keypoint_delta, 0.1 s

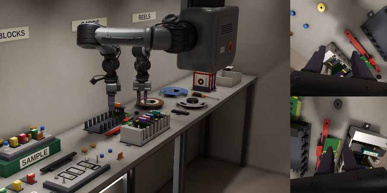R -8 642 2087, 0 100 0, 100 0 -10, 24. L -157 595 1866, 0 100 0, -12 0 99, 60. Base. Camera 1626, 0 28 96, 100 -1 0

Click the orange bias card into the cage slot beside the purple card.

R481499512503499510497499487 L500500500499500500499500500 B500500500
